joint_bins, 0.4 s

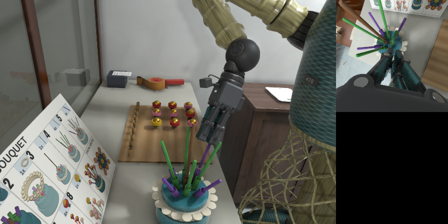R joints 116 21 61 132 -118 -52 131, 559 108 990, 39 30 -87, -7 -93 -36, 6. Torso joints 677. Base. Camera 778 611 1324, -18 -87 -45, -98 17 6

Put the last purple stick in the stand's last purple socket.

120 124 124 121 120 130 130 0 128 128 128 128
